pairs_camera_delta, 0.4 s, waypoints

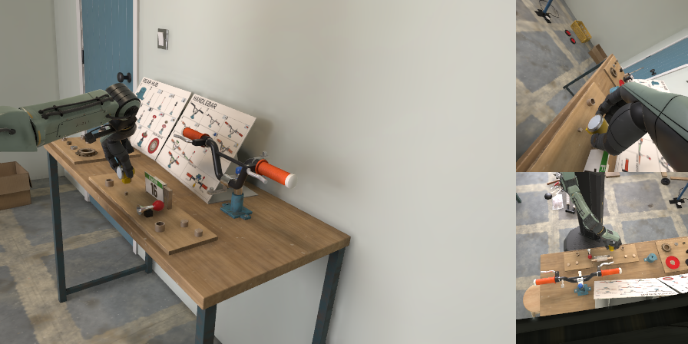R -389 -7 1115, 15 83 53, -65 -32 69, 31, tips 19 30 149, 31 81 150, 7 80 149, -13 50 68. Base. Camera 498, 11 -94 -33

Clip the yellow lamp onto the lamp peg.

position x=+36 y=-15 z=-25 rotation rx=-0.5 ry=+0.0 rz=-0.2 grip=-15 thumb thumb_x=+4 thumb_y=+33 thumb_z=-11 index index_x=-2 index_y=-17 index_z=-5 middle middle_x=-1 middle_y=-14 middle_z=-6 ring ring_x=-1 ring_y=+2 ring_z=-1 | base forward=+0 left=+0 turn_left=+0.0
